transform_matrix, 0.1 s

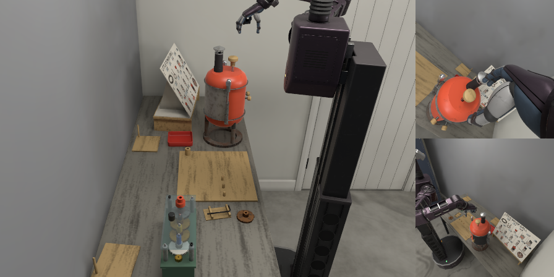R 294 -430 562, 0 0 -100, 97 23 0, 68, tips 13 -1 104, 20 79 105, 6 80 105, -9 34 55, -18 33 50. Base. Camera 155 1167 983, 16 -84 -52, -98 -20 3
matrix: -0.229 0.974 0.003 0.294 0.974 0.229 -0.002 -0.430 -0.003 0.003 -1.000 0.562; gripper: 0.068; thumb: 0.013 -0.001 0.104; index: 0.020 0.079 0.105; middle: 0.006 0.080 0.105; ring: -0.009 0.034 0.055; little: -0.018 0.033 0.050
base: 0.000 0.000 0.000

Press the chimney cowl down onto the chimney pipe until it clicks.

matrix: -0.229 0.973 -0.001 0.291 0.973 0.229 -0.001 -0.431 0.000 -0.001 -1.000 0.562; little: -0.018 0.033 0.049
